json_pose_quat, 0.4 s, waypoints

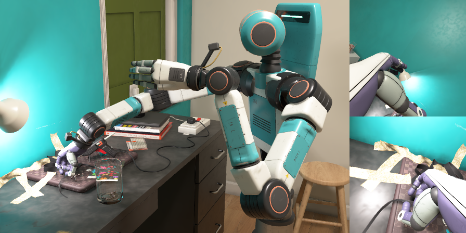R 740 -227 37, 21 27 -94, 50 -86 -14, 3, tips 17 32 104, 18 64 104, 6 36 87, -8 31 78, -18 32 70. L 494 78 461, 18 -97 -15, -97 -14 -22, 93, tips 15 10 122, 21 -103 119, 4 -105 123, -13 -106 119, -28 -101 98. Camera 792 1133 644, -31 -91 -28, -95 33 0
{"right": {"position": [0.740, -0.227, 0.037], "rotation": [0.107, -0.954, -0.245, -0.135], "gripper": 0.003, "thumb": [0.017, 0.032, 0.104], "index": [0.018, 0.064, 0.104], "middle": [0.006, 0.036, 0.087], "ring": [-0.008, 0.031, 0.078], "little": [-0.018, 0.032, 0.070]}, "left": {"position": [0.494, 0.078, 0.461], "rotation": [0.360, 0.525, -0.548, 0.543], "gripper": 0.093, "thumb": [0.015, 0.010, 0.122], "index": [0.021, -0.103, 0.119], "middle": [0.004, -0.105, 0.123], "ring": [-0.013, -0.106, 0.119], "little": [-0.028, -0.101, 0.098]}}

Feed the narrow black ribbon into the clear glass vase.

{"right": {"position": [0.740, -0.227, 0.023], "gripper": 0.004, "thumb": [0.017, 0.031, 0.104], "index": [0.018, 0.063, 0.104], "ring": [-0.008, 0.031, 0.077], "little": [-0.018, 0.032, 0.069]}}
